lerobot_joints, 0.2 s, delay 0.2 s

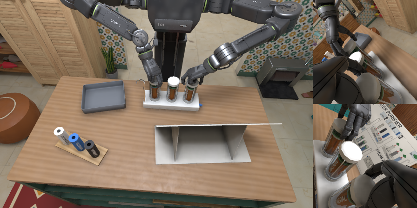R joints 119 40 -130 132 56 -40 69, 425 -75 164, -2 -1 -100, 78 63 -3, 62, tips 13 2 104, 20 76 106, 5 77 106, -9 34 55, -18 32 50. L joints 103 51 -113 115 115 -45 -40, 427 103 165, 0 1 -100, 0 100 1, 61, tips 13 -2 104, 20 -76 105, 5 -76 105, -9 -34 55, -18 -33 50. Torso joints 740. Base. Camera 1016 -37 775, -59 -3 -80, -7 100 2
{"right_j1.pos": 118.9, "right_j2.pos": 40.4, "right_j3.pos": -130.0, "right_j4.pos": 131.6, "right_j5.pos": 55.6, "right_j6.pos": -40.1, "right_j7.pos": 68.8, "right_grip.pos": 77, "right_thumb_x.pos": 12.6, "right_thumb_y.pos": 2.1, "right_thumb_z.pos": 104.2, "right_index_x.pos": 19.8, "right_index_y.pos": 76.4, "right_index_z.pos": 105.6, "right_middle_x.pos": 5.4, "right_middle_y.pos": 76.9, "right_middle_z.pos": 105.5, "right_ring_x.pos": -8.6, "right_ring_y.pos": 34.0, "right_ring_z.pos": 55.3, "right_little_x.pos": -17.8, "right_little_y.pos": 32.4, "right_little_z.pos": 49.5, "left_j1.pos": 103.2, "left_j2.pos": 51.3, "left_j3.pos": -113.0, "left_j4.pos": 115.4, "left_j5.pos": 115.5, "left_j6.pos": -44.7, "left_j7.pos": -40.4, "left_grip.pos": 76, "left_thumb_x.pos": 12.9, "left_thumb_y.pos": -2.3, "left_thumb_z.pos": 104.4, "left_index_x.pos": 19.5, "left_index_y.pos": -76.3, "left_index_z.pos": 105.2, "left_middle_x.pos": 5.3, "left_middle_y.pos": -76.4, "left_middle_z.pos": 105.3, "left_ring_x.pos": -8.5, "left_ring_y.pos": -33.9, "left_ring_z.pos": 55.3, "left_little_x.pos": -18.1, "left_little_y.pos": -32.8, "left_little_z.pos": 49.9, "t1.pos": 739.8, "forward.pos": 0.0, "left.pos": 0.0, "turn_left.pos": 0.0}

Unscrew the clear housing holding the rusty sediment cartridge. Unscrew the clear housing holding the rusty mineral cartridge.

{"right_j1.pos": 115.4, "right_j2.pos": 24.7, "right_j3.pos": -122.6, "right_j4.pos": 131.4, "right_j5.pos": 60.3, "right_j6.pos": -77.7, "right_j7.pos": 125.4, "right_grip.pos": 76, "right_thumb_x.pos": 12.6, "right_thumb_y.pos": 2.1, "right_thumb_z.pos": 104.2, "right_index_x.pos": 19.6, "right_index_y.pos": 76.5, "right_index_z.pos": 105.6, "right_middle_x.pos": 5.5, "right_middle_y.pos": 76.7, "right_middle_z.pos": 105.5, "right_ring_x.pos": -8.7, "right_ring_y.pos": 34.1, "right_ring_z.pos": 55.1, "right_little_x.pos": -17.6, "right_little_y.pos": 32.4, "right_little_z.pos": 49.4, "left_j1.pos": 97.0, "left_j2.pos": 37.4, "left_j3.pos": -106.1, "left_j4.pos": 96.1, "left_j5.pos": 132.0, "left_j6.pos": -77.5, "left_j7.pos": -93.8, "left_grip.pos": 77, "left_thumb_x.pos": 12.8, "left_thumb_y.pos": -2.5, "left_thumb_z.pos": 104.4, "left_index_x.pos": 19.5, "left_index_y.pos": -76.5, "left_index_z.pos": 105.3, "left_middle_x.pos": 4.8, "left_middle_y.pos": -75.9, "left_middle_z.pos": 105.3, "left_ring_x.pos": -8.5, "left_ring_y.pos": -33.7, "left_ring_z.pos": 54.7, "left_little_x.pos": -17.5, "left_little_y.pos": -32.9, "left_little_z.pos": 49.1, "t1.pos": 740.5, "forward.pos": 0.0, "left.pos": 0.0, "turn_left.pos": 0.0}
